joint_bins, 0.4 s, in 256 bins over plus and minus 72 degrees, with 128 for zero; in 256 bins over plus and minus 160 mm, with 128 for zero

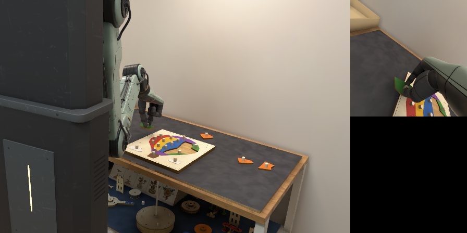R joints -15 7 115 -17 -89 25, 585 89 84, 0 0 -100, 97 -26 0, 0, tips 20 42 148, 22 68 150, 8 53 78, -13 50 69. Torso joints 613. Base. Camera -655 -477 579, 89 32 -32, 36 -93 8

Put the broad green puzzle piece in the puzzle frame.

158 122 135 171 132 67 0 128 128 128 128 128 128 128 128 128 128 128 128 128 128 128 128
